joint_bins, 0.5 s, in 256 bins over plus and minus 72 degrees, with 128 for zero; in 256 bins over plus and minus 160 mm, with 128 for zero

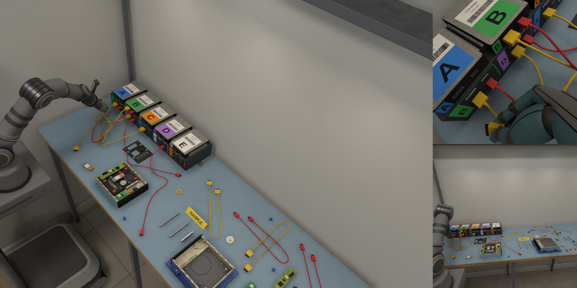R joints 14 40 38 102 115 -20 -16, 577 186 70, 44 72 -53, 28 -67 -69, 1, tips 12 31 104, 18 44 106, 3 45 105. Torso joints 564. Base. Camera -26 -1078 1203, 54 45 -72, 71 -70 10

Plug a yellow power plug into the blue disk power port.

151 144 148 127 151 139 130 0 128 128 128 128 128 128 128 128 128 128 128 128 128
